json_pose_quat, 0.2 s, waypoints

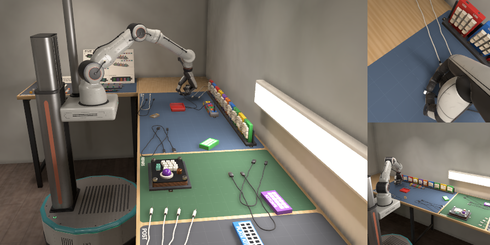R 606 383 30, -56 1 -83, 79 32 -53, 0, tips 19 54 155, 26 78 156, 9 64 88, -14 61 79, -31 60 72. Base. Camera 351 -1863 659, 12 93 -35, 99 -12 1
{"arm": {"position": [0.606, 0.383, 0.030], "rotation": [0.242, -0.560, -0.775, 0.166], "gripper": 0.000, "thumb": [0.019, 0.054, 0.155], "index": [0.026, 0.078, 0.156], "middle": [0.009, 0.064, 0.088], "ring": [-0.014, 0.061, 0.079], "little": [-0.031, 0.060, 0.072]}, "base": [0.000, 0.000, 0.000]}

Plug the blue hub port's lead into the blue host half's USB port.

{"arm": {"position": [0.606, 0.384, 0.030], "rotation": [0.242, -0.559, -0.775, 0.166], "thumb": [0.022, 0.063, 0.150], "index": [0.028, 0.073, 0.154], "middle": [0.009, 0.065, 0.088]}}
